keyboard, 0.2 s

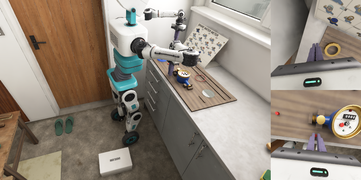R 303 771 1059, 0 100 0, 29 0 -96, 11. L 415 680 1492, -1 100 0, 74 1 -67, 3. Base. Camera 1719, 1 67 74, 100 -2 0

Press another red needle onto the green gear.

R> r21 q15 x3 L> z3
